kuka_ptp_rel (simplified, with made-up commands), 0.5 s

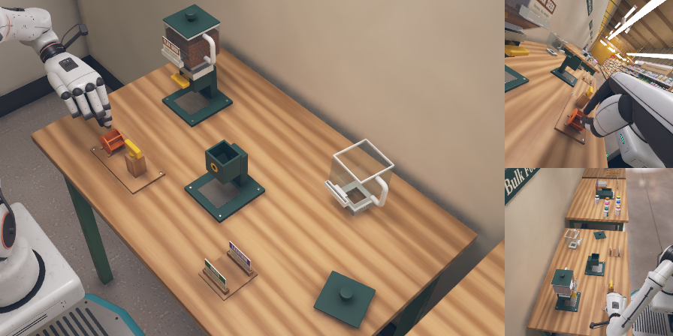R joints -51 34 92 -85 133 99, 458 226 88, 2 -42 -91, 2 -91 42, 0, tips 22 50 176, 23 76 177, 9 62 104, -14 57 93, -30 56 84. Torso joints 382. Base. Camera 14 -847 1169, 44 49 -75, 76 -65 1

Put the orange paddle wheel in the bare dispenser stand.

PTP_REL {A1 0.05, A2 0.04, A3 0.20, A4 0.25, A5 -0.38, A6 0.37}
SET_thumb({thumb_x -0.6, thumb_y -1.4, thumb_z 2.1})
SET_index({index_x -0.9, index_y 6.6, index_z 2.7})
SET_middle({middle_x 0.0, middle_y -0.5, middle_z 3.6})
SET_ring({ring_x -0.4, ring_y -0.9, ring_z 3.0})
SET_little({little_x -0.5, little_y -0.5, little_z 2.8})
